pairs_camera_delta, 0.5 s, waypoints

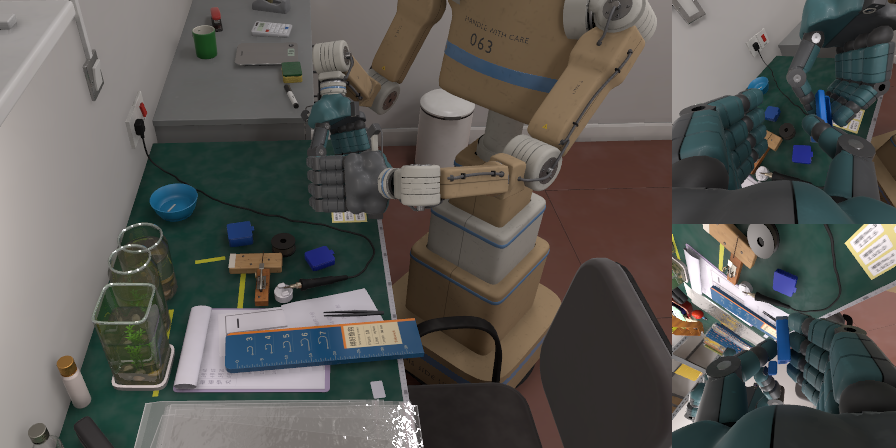R 4 -119 1473, 5 100 4, 75 -6 66, 12, tips 0 -21 179, 43 16 183, 14 16 183, -14 16 183, -43 16 183. L -10 -95 1370, -62 -9 78, 78 -14 61, 54, tips 0 41 180, 43 -39 183, 14 -39 183, -14 -39 183, -43 -39 183. Camera 1075, 0 -76 -65

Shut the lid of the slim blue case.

R: position x=+0 y=+0 z=-2 rotation rx=-0.3 ry=+0.1 rz=+0.1 grip=-12 thumb thumb_x=+0 thumb_y=+14 thumb_z=-5 index index_x=+0 index_y=-8 index_z=-3 middle middle_x=+0 middle_y=-11 middle_z=-5 ring ring_x=+0 ring_y=-12 ring_z=-5 little little_x=+0 little_y=-8 little_z=-3 | L: position x=+28 y=-8 z=+13 rotation rx=+0.1 ry=+0.1 rz=+0.1 grip=+2 thumb thumb_x=+0 thumb_y=+1 thumb_z=+0 index index_x=+0 index_y=+0 index_z=+0 ring ring_x=+0 ring_y=-1 ring_z=+0
